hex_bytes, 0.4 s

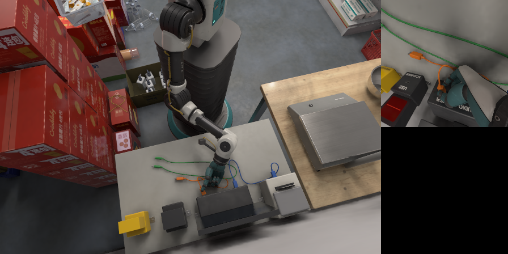R 32 945 86, -42 2 -91, 0 100 3, 2, tips 20 37 123, 16 62 127, 6 45 63, -10 42 56, -22 42 51. Base. Camera 1844, -2 93 37, 100 3 0

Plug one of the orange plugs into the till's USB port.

7FD7FE7FB800800800E657C97B88228018278028017EA8648027E686880A7E385A800800800
